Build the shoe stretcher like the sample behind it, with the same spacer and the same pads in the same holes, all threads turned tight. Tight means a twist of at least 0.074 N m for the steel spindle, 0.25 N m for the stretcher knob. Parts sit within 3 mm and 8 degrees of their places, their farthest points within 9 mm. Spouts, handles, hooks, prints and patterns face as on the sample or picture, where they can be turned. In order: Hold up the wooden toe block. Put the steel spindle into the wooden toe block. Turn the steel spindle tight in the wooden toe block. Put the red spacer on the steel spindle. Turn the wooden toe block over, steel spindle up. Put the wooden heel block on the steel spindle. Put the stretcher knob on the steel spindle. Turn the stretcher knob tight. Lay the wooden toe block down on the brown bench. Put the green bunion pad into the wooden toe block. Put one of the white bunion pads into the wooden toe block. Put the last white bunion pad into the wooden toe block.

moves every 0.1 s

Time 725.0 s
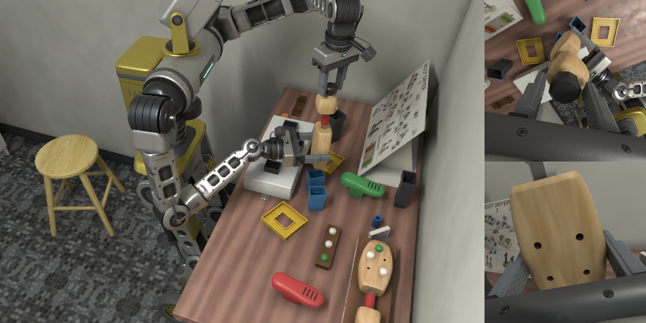C545 R562708478600500507507500400083e451727434 L557659477499600500414499448046e545624546

hold
L500500501500486500500
L500500500500463500500
L500500500500448500500e496491502
L499500500500443500500
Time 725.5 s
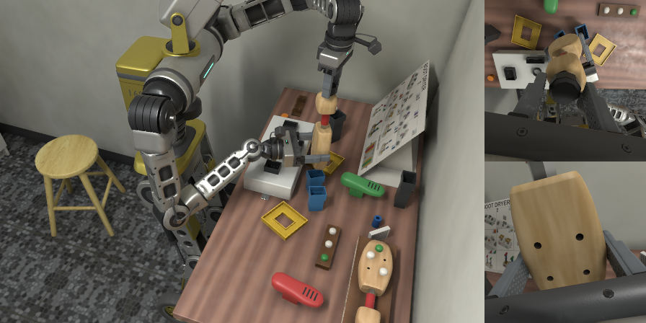C545 R562708478600500507507500400083e451727433 L557659477499600500447499415046e545623546

L499499500501442500500
L500500500501442500500e495490501
L500499500500442500500
L499499501500442500500e494489502
L499500500501442500500
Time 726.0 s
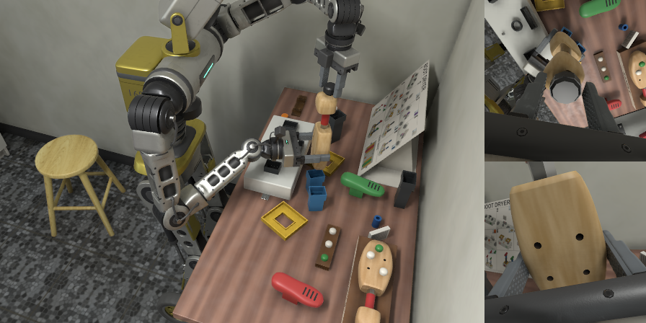C545 R562708478600500507507500400083e451727433 L557659478499600500551500414046e542617547

L500500499501442500500e493489500
L500500500500442500500
L500499501500442500500e493488501
L500500501501442500500
L499500500501442500500e491488498
